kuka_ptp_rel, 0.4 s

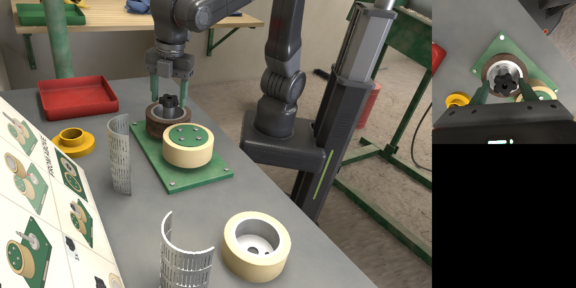R joints -54 24 83 0 73 -29, 379 333 119, 0 0 -100, -99 11 0, 63. Torso joints 351. Camera 205 1061 494, 4 -83 -56, -99 -13 11

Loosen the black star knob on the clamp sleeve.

PTP_REL {A1 0.01, A2 -0.14, A3 0.22, A4 0.04, A5 0.09, A6 45.58}
